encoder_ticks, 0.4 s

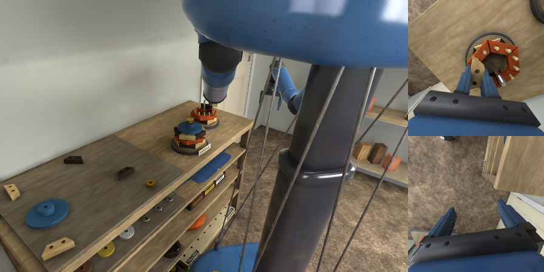R joints 5 37 75 0 -112 23, 636 -260 100, 0 0 -100, 46 89 0, 94. L joints -14 48 58 0 -106 18, 671 67 117, -1 0 -100, -7 100 0, 25. Torso joints 638. Base. Camera -540 391 613, 85 -20 -49, -20 -98 5
2100,2474,2900,2048,771,2309,94,1888,2598,2705,2051,837,2255,25,638,0,0,2048

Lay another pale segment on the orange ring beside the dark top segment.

2100,2474,2901,2048,771,2309,94,1888,2591,2689,2052,860,2255,0,638,0,0,2048
